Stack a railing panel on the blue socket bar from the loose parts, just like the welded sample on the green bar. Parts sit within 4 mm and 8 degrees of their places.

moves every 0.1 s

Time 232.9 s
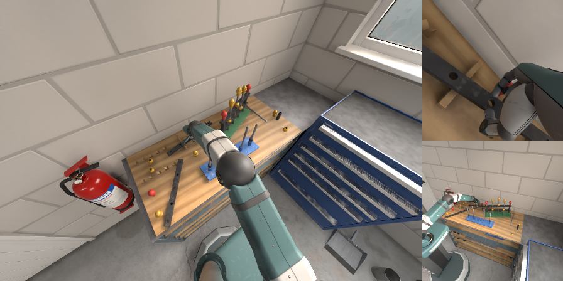C554 R468682381510599507442500582014t515527608i518566611m506545563e517588285 E553554

R500509499
R500509499t502520487
R500507499
R500504499
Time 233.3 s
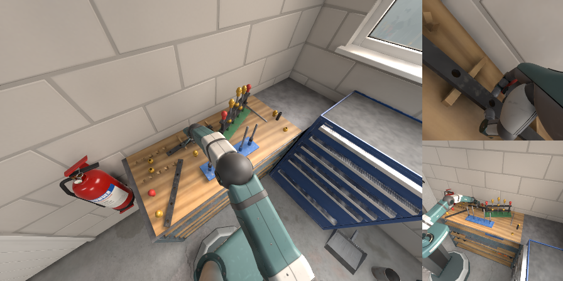C554 R468686381510599507442500582014t515527608i518566611m506545563e516590286 E553554

hold
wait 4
R501498500
Rt503520487
hold
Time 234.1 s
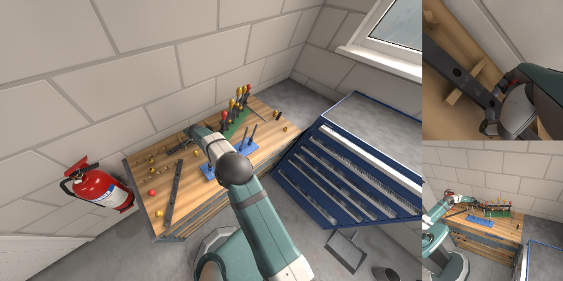C554 R468687381510599507442500582014t515527608i518566611m506545563e516591286 E553554

hold
R502500500t502512495i502486493
Rt499500500i500499500
Rt499498500i500502500
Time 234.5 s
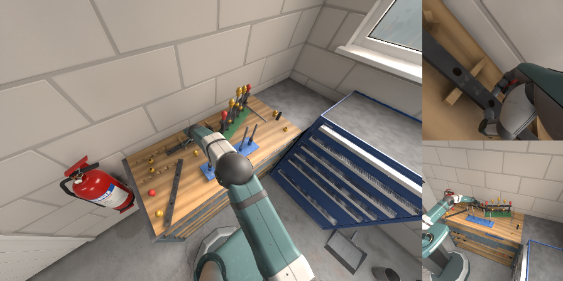C554 R468687381510599507442500582014t515526608i518566611m506545563e516591287 E553554

R501500500t498496500i499505500
Rt499491500i499511498m500499503
Rt500491500i498509497m500500506
Rt502497498i499504497m500500506
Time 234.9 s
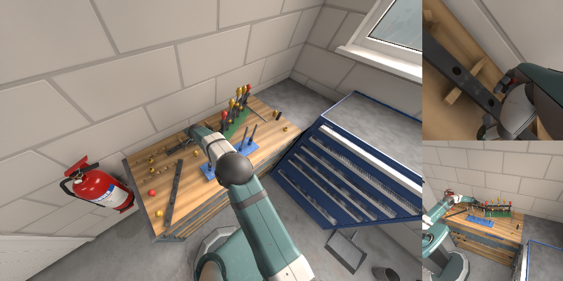C554 R468687381510599507442500582028t514517608i517576609m506544567e516591287 E553554

Rt502502498m500500506
R500495499i500498500m500499505
R499485498i500498500m500499504
R497471498500499500500m500500503
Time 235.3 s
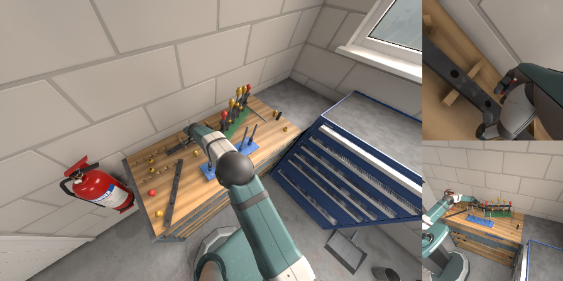C554 R468683381510599507442500582024t516520606i517574608m506543573e516589286 E553554

R496458497
R497450497
R500447498499501501500
R504446499499502501500
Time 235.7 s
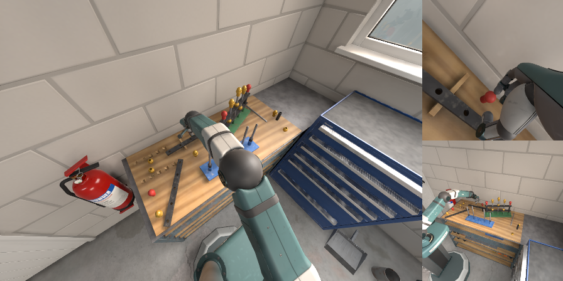C554 R467665380510599507442500582023t516520606i517574608m506544574e518578282 E553554

R508445500499503501500
R510445501499504501500
R510446501499504502500
R510447501499505502500
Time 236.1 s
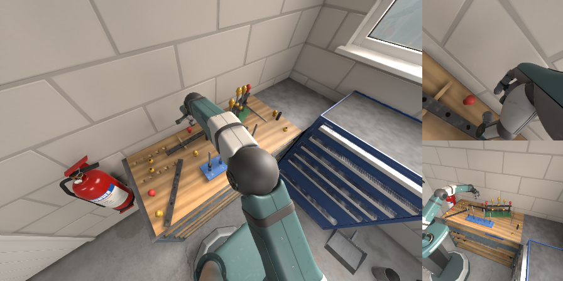C554 R471639380507600506447499585023t516520606i517574608m506544574e521569277 E553554

R511446502498505502500
R511448502499504501500
R509453501499504501500
R507461500499503501500
